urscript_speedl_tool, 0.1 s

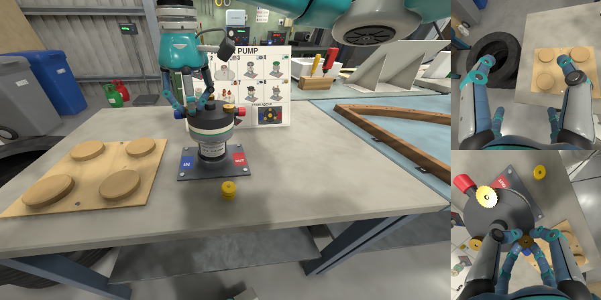R -74 131 309, 0 100 0, -96 0 -26, 20, tips 0 -17 123, 17 0 123, 0 17 123, -17 0 123. L -432 35 140, -32 71 63, 67 -30 68, 122, tips 0 68 123, 68 0 123, 0 -67 124, -68 0 123. Base. Head -23 39. Camera 318, 0 63 78, 100 0 0

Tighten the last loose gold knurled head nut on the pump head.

speedl(in_tool([0.000, 0.000, 0.000, -0.01, 0.01, 0.10]), a=5) # right
rq_move(208) # right
set_thumb([0.000, -0.013, 0.003]) # right
set_index([0.022, 0.000, 0.003]) # right
set_middle([0.000, 0.019, 0.003]) # right
set_ring([-0.023, 0.000, 0.003]) # right
speedl(in_tool([0.000, 0.000, 0.000, 0.00, 0.00, 0.00]), a=5) # left
rq_move(7) # left
set_thumb([0.000, 0.000, 0.000]) # left
set_index([0.000, 0.000, 0.000]) # left
set_middle([0.000, 0.000, 0.000]) # left
set_ring([0.000, 0.000, 0.000]) # left
set_base([0.000, 0.000, 0.00])
set_head([0.00, 0.00])
